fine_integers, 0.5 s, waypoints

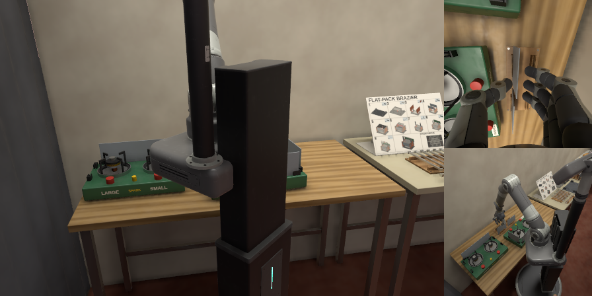R 427 -380 152, 9 -8 -99, 76 -64 12, 22, tips 0 -24 176, 30 21 178, 0 21 178, -30 21 178. Base. Camera -588 674 656, 63 -69 -36, -75 -66 -3
42747,-37991,15218,27471,12853,752,2166,0,-2369,17562,3034,2147,17817,0,2127,17775,-3034,2130,17788,0,0,0

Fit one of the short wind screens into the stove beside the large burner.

42665,-38012,9335,27619,12771,749,2184,0,-2386,17558,3034,2158,17811,0,2138,17770,-3034,2141,17783,1,0,0
